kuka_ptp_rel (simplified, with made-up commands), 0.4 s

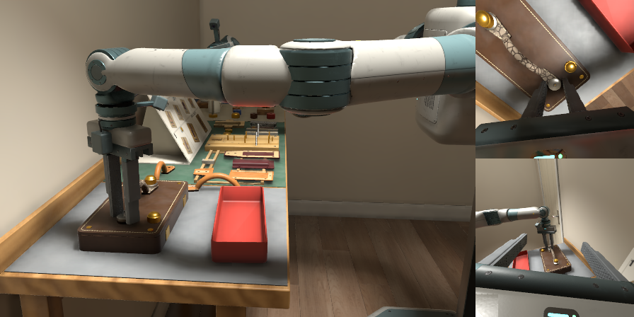R joints 56 29 -35 94 -74 51 -24, 711 -15 283, 24 97 -7, 93 -25 -26, 128. L joints 89 40 -90 61 -90 89 76, 750 399 55, 0 0 -100, -82 57 0, 37. Torso joints 611. Base. Camera 456 1162 398, 11 -95 -29, -99 -11 0

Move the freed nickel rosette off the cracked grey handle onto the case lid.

L: PTP_REL {A1 0.33, A2 -0.15, A3 0.06, A4 -0.27, A5 0.17, A6 0.48, A7 -4.09}
L: GRIP(0.4)
